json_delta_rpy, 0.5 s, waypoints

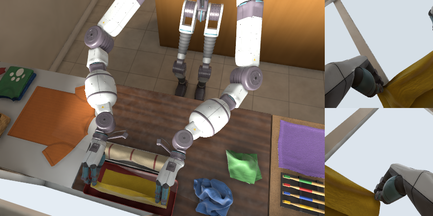R 1087 -249 926, 77 0 -64, 64 0 77, 0, tips 21 47 154, 30 61 154, 6 58 153. L 1081 43 916, 77 -4 -63, -63 4 -78, 0, tips 20 -46 154, 30 -62 155, 4 -60 154. Base. Camera 1102 118 1812, -42 -17 -89, -26 96 -7

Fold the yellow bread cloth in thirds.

{"right": {"position": {"x": 16.5, "y": 0.0, "z": -19.3}, "rotation": {"roll": 0.0, "pitch": -0.2, "yaw": -0.1}, "thumb": {"thumb_x": 4.2, "thumb_y": 34.2, "thumb_z": -14.7}, "index": {"index_x": -2.2, "index_y": -19.3, "index_z": -9.2}, "middle": {"middle_x": 0.7, "middle_y": -7.2, "middle_z": -4.2}}, "left": {"position": {"x": 16.3, "y": 0.3, "z": -19.3}, "rotation": {"roll": 0.1, "pitch": -0.1, "yaw": 0.1}, "thumb": {"thumb_x": 5.3, "thumb_y": -33.6, "thumb_z": -13.9}, "index": {"index_x": -1.6, "index_y": 20.7, "index_z": -8.9}, "middle": {"middle_x": 2.0, "middle_y": 8.4, "middle_z": -4.7}}}
